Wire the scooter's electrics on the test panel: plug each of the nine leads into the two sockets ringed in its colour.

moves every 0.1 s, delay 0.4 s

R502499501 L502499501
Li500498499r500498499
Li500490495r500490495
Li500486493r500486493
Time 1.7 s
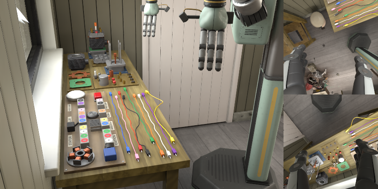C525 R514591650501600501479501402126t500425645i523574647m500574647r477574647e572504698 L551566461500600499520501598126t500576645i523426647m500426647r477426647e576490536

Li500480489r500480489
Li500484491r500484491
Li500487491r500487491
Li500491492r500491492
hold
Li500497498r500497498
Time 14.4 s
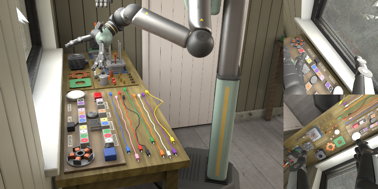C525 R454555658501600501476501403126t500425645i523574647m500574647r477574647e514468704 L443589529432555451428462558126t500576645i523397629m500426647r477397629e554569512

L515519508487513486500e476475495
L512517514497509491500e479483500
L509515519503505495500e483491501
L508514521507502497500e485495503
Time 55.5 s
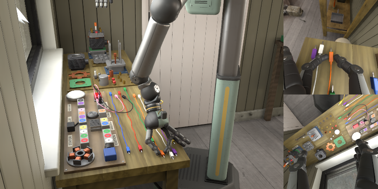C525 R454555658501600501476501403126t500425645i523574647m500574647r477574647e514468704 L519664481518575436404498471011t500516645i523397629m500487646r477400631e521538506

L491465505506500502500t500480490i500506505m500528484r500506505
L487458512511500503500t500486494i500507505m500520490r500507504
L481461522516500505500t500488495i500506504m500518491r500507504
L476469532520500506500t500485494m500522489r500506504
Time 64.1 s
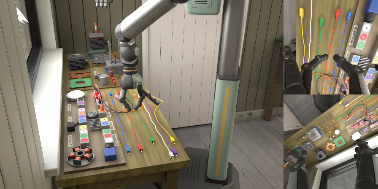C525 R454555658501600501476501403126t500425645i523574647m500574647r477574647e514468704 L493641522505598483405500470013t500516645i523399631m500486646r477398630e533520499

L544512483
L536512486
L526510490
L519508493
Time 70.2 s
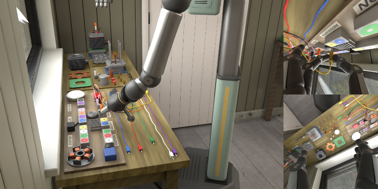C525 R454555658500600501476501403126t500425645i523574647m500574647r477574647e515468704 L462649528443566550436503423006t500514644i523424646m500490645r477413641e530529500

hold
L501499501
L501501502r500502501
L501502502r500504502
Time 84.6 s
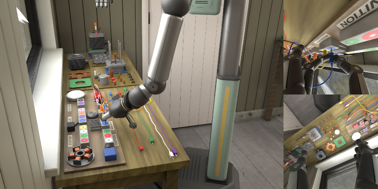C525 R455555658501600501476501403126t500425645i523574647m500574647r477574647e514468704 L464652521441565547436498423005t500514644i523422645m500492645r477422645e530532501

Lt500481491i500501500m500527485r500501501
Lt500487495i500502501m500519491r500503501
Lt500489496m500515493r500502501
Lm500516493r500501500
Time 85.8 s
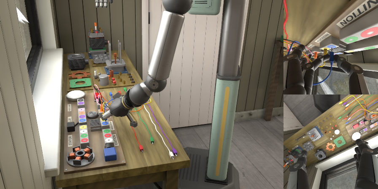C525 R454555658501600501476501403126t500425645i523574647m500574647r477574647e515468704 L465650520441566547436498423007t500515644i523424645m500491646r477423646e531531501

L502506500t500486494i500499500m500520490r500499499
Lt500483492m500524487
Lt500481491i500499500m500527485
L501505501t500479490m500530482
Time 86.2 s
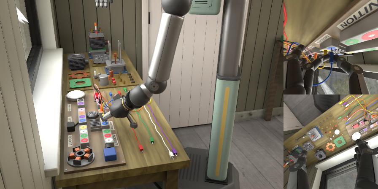C525 R454555658501600501476501403126t500425645i523574647m500574647r477574647e515468704 L465652520441566547436498423006t500515644i523424645m500491646r477423646e530532501

Lt500476487m500534477
L502503501m500535477
L502500501500500500500
L501497501
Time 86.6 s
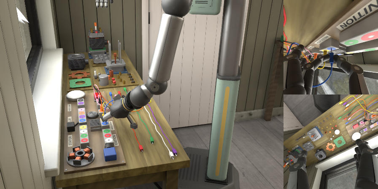C525 R455555658500600501476501403126t500425645i523574647m500574647r477574647e514468704 L465652520441565547436497423006t500515644i523423645m500491645r477423645e530533501

L501495500
L501494501
Lt500481492i500501501m500527485r500501501
Lt500487495i500503501m500519491r500503502
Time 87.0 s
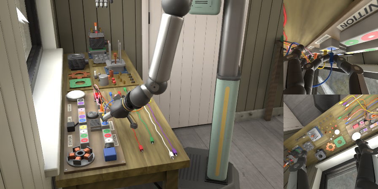C525 R454555658501600501476501403126t500425645i523574647m500574647r477574647e514468704 L465652520441565547436498423005t500514644i523423645m500492645r477423645e530533501

Lt500490496i500502501m500516493r500502501
Lt500489496i500501500r500501500
L499499501i500499499r500499499
L498498503499500499500
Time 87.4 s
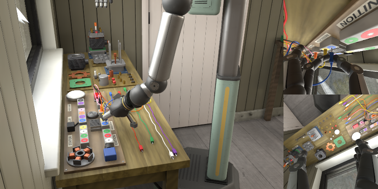C525 R454555658501600501476501403126t500425645i523574647m500574647r477574647e515468704 L465651520441565547436498423005t500514644i523423645m500491645r477423645e531531501

L498498504
L500500502
L501503501
L501504501
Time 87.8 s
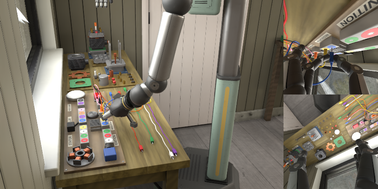C525 R454555658501600501476501403126t500425645i523574647m500574647r477574647e515468704 L464651520441565547436498423006t500515644i523424646m500491646r477424646e531531501

L501505501
L501505501
L501504501
Lt500486494i500499500m500520490r500499500
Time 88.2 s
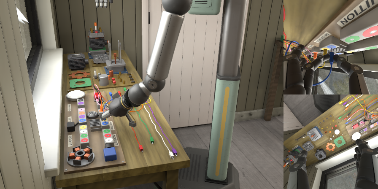C525 R454555658501600501476501403126t500425645i523574647m500574647r477574647e515468704 L464651521441566547436498423006t500515644i523424645m500491646r477423645e530531501

Lt500483493m500524487
Lt500481491i500499500m500527484
Lt500478489m500532480
L502503501t500475487m500535477
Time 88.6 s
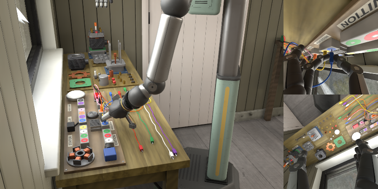C525 R454555658501600501476501403126t500425645i523574647m500574647r477574647e515468704 L463653521441566547436497423006t500515644i523424645m500491646r477423645e529533501

L502506501
L501508501t500476487
L501507501
L502509501
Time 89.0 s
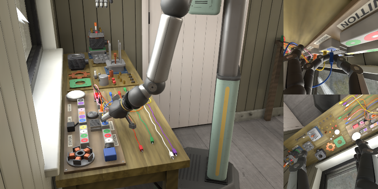C525 R454555658501600501476501403126t500425645i523574647m500574647r477574647e514468704 L463653521441566547436497423005t500514644i523422645m500491645r477422645e529533502

L502511501500500499500
L502512501
L501513501
L501511502
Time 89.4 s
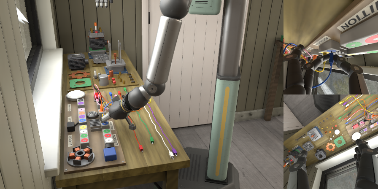C525 R455555658500600501476501403126t500425645i523574647m500574647r477574647e514468704 L463654521441566547436497423005t500514644i523422645m500491645r477422645e529535502

hold
hold
hold
L502505501
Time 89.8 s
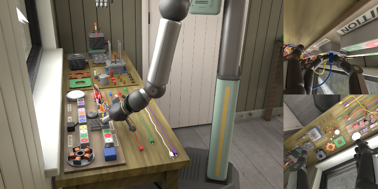C525 R455555658500600501476501403126t500425645i523574647m500574647r477574647e514468703 L463656521440565547436497423005t500513643i523422645m500491645r477422645e528537503

L502500501
L502498501
L502497501
hold
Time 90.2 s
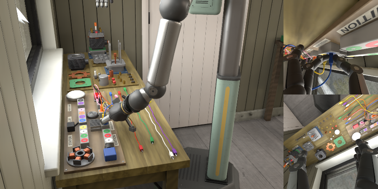C525 R455555658500600501476501403126t500425645i523574647m500574647r477574647e514468703 L463656521440565547436497423005t500513643i523422645m500491645r477422645e528537503

Lt500479490m500533480r500501500
Lt500484493i500502501m500525486r500502501
Lt500489495i500503501m500519491r500503501
Lt500490496i500501501m500516493r500501500
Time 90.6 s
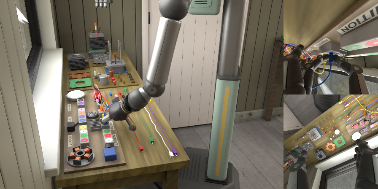C525 R454555658501600501476501403126t500425645i523574647m500574647r477574647e514468704 L463655521441566547436498423005t500513643i523422645m500491645r477422645e529535502

Lt500496499i500499500m500506498r500499500
Lt500499500i500498499m500501500
L502498500t500500499m500500499
L503496499t500500499m500500499
L509489494t500500499
L514482487499501499500
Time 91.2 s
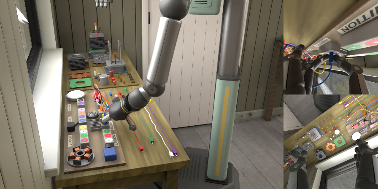C525 R454555658501600501476501403126t500425645i523574647m500574647r477574647e515467704 L464655521441566547436498423007t500515644i523423646m500490646r477423646e529535502

L516476481494504494500
L514474480489508488500i500489494m500497501r500488493
L511477483486511484500t500500501i500486492r500483490
L508481487483512483500i500482490m500496501r500482489
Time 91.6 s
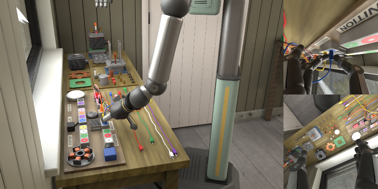C525 R454555658501600501476501403126t500425645i523574647m500574647r477574647e515468704 L466652519442566547436498423009t500516644i523423645m500489646r477423646e530533501

L508484490481513483500t500501501i500487492r500485490
L512488492478515481500i500491494r500490492
L517492494474517480500i500493494r500493495
L522497498471517481500
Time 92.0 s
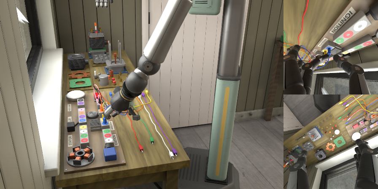C525 R455555658500600501476501403126t500425645i523574647m500574647r477574647e515468704 L471643511460582540427498432011t500516644i523413640m500487646r477411639e539518497

L526502501469517483500r500497497
L530505504469517486500r500498498
L534507504473515489500i500499499
L542511503482510493500
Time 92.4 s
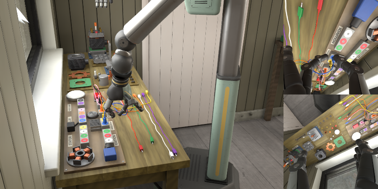C525 R454555658501600501476501403126t500425645i523574647m500574647r477574647e514468704 L477639507491599514413499451013t500516645i523400632m500485647r477400631e539514497

L547515502491505497500
L543516501
L535516501
L525514500
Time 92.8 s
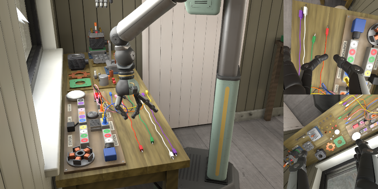C525 R454555658501600501476501403126t500425645i523574647m500574647r477574647e515468704 L491642507507596475404500472013t500516645i523398629m500485647r477398629e533520499

L516511501
L507505501
L503501501
hold
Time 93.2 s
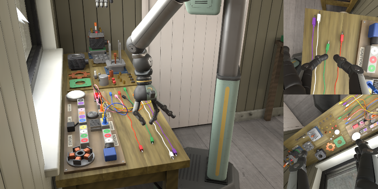C525 R455555658500600501476501403126t500425645i523574647m500574647r477574647e515467704 L508649507508595470403500475013t500516645i523398629m500485647r477398629e535519498

hold
L502505498493502499500t500503500m500497500
L503511496486505498500
L502517496482507497500
L502519496479508497500
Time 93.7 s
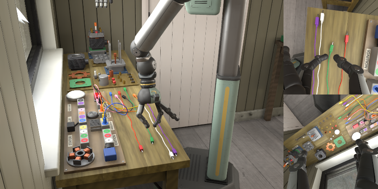C525 R454555658501600501476501403126t500425645i523574647m500574647r477574647e514468704 L510651507508595470403500475013t500516645i523398629m500485647r477398629e535520498

L503520498480508498500
L503520500484506498500
L502517500490504499500
L501513501
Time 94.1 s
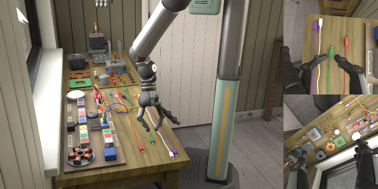C525 R454555658500600501476501403126t500425645i523574647m500574647r477574647e514468704 L511655504508589454402499481018t500519645i523398629m500483647r477398629e529529501

L502507501
hold
Lt500501501
hold
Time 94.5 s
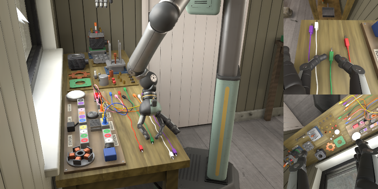C525 R454555658501600501476501403126t500425645i523574647m500574647r477574647e515468704 L511664503505576435400499491019t500519645i523398629m500482647r477398629e520547509

Lt500500501m500501501
L502503501t500496500m500504500
L502502501
Lm500505500
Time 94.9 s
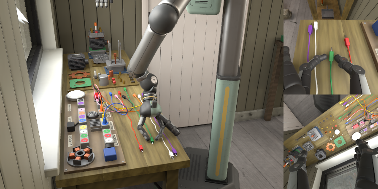C525 R455555658500600501476501403126t500425645i523574647m500574647r477574647e514468704 L511664503505575434400499491019t500519644i523398629m500483646r477397629e520548510

Lt500495500m500505500
Lm500504500
Lt500495500
Lt500495500
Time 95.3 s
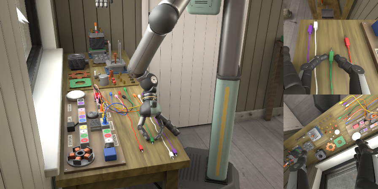C525 R454555658501600501476501403126t500425645i523574647m500574647r477574647e514468704 L511664503505575434400499491015t500518645i523398629m500485646r477397628e520548510

Lt500490496i500502502m500514494r500504503
L503501500t500480491i500505504m500528485r500506505
L501492500t500473485i500506505m500537475
L498481500502498500500i500506505m500535477r500506505
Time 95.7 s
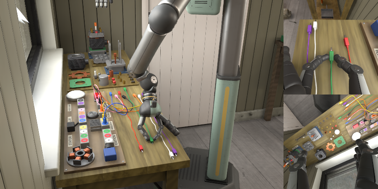C525 R454555658501600501476501403126t500425645i523574647m500574647r477574647e514468704 L511664503504575434400498492011t500517645i523398629m500489647r477396628e520548510

L494470499508495501500t500477488i500506505m500533479r500506505
L491464499516492502500t500483492i500507505m500525486r500506505
L488462499523488504500t500488495i500507505m500519491r500506505
L485465500527486505500t500485494i500507504m500523488r500507504
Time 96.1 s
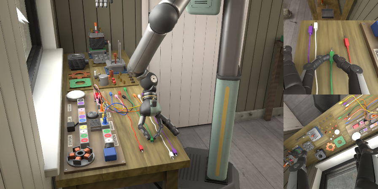C525 R454555658501600501476501403126t500425645i523574647m500574647r477574647e514468704 L511662503505575435400499491005t500514644i523402633m500491646r477401632e520547510

L480469502530486508500t500483492i500507504m500527485r500507504
L476475503531485510500t500480490i500507504m500531481r500507504
L473481502530485512500t500477488i500507504m500534478r500507504
L471487501530485514500t500475487i500507504m500536475r500507504
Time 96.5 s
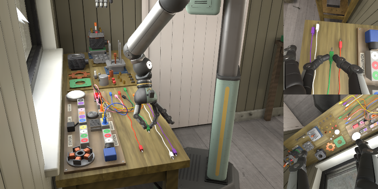C525 R454555658501600501476501403126t500425645i523574647m500574647r477574647e515468704 L506648503510590457403499476006t500514644i523409638m500491646r477407637e529528501

L471491500529485515500i500506503r500507504
L470494499528485517500r500506503
L470497498527485519500t500476487
L470499498525485519500
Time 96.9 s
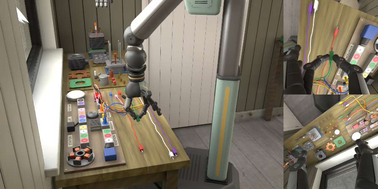C525 R454555658501600501476501403126t500425645i523574647m500574647r477574647e514468704 L495639505500600500411500455005t500514644i523417643m500491646r477415642e542510497

L471502499521486518500
L472506500518488518500
L476512500514491515500
L482518501510493511500
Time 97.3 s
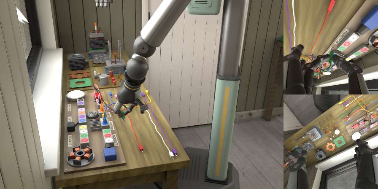C525 R454555658501600501476501403126t500425645i523574647m500574647r477574647e514468704 L481638505472589536424502436005t500513644i523422645m500491646r477422645e545509497

L490520503506496507500
L498518503
L501511502t500480490i500501500m500532480r500501500
L502503501t500486494i500503501m500524487r500503501
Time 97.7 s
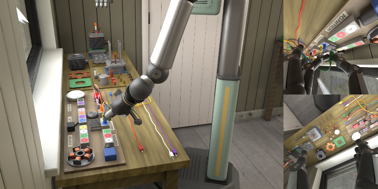C525 R454555658501600501476501403126t500425645i523574647m500574647r477574647e514468704 L469642504448570548434503425005t500513644i523422645m500491646r477422645e538521498

Lt500490496m500518491
Li500501500r500501500
L500499501i500499500r500499500
L500501501501500499500
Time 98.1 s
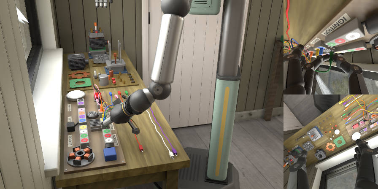C525 R454555658501600501476501403126t500425645i523574647m500574647r477574647e515468704 L467649505444566550436503423005t500513644i523423645m500491646r477423645e530533501

L501503502502500498500
L501503502
L502503502
L502503502
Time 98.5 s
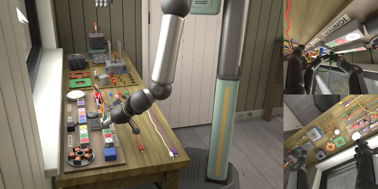C525 R454555658501600501476501403126t500425645i523574647m500574647r477574647e515468704 L467649505444566550436503423006t500514644i523424646m500491646r477424646e530534502

L501503501
L501503500
L501505501
L501504502t500487494m500522488r500499499
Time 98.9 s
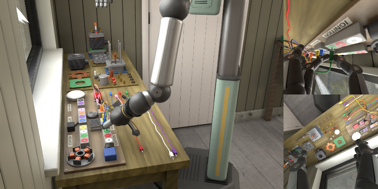C525 R454555658501600501476501403126t500425645i523574647m500574647r477574647e515468704 L467651505445566551436506423006t500514644i523423646m500491646r477423646e529536502

Lt500484493m500526486
Lt500481491m500529483
Lt500479490m500532480
Lt500476487m500537475
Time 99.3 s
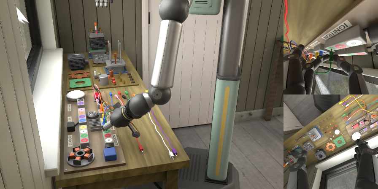C525 R455555658500600501476501403126t500425645i523574647m500574647r477574647e514468704 L467652505444566551436505423006t500514644i523423646m500491646r477423646e528539503

L501504502
L501505502
hold
hold
L501505502
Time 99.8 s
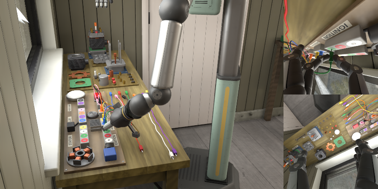C525 R454555658501600501476501403126t500425645i523574647m500574647r477574647e514468704 L467652505444566551436505423005t500514644i523423646m500491646r477422645e528539503

L501508502
L501510502
L500512503
L500514503
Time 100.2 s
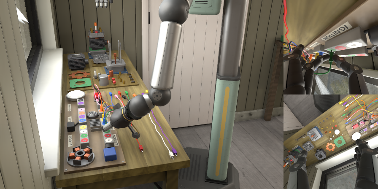C525 R454555658501600501476501403126t500425645i523574647m500574647r477574647e514468704 L467653505444566551436505423005t500513644i523423646m500491646r477422645e528540504

L500516503t500477488m500537476
hold
hold
hold
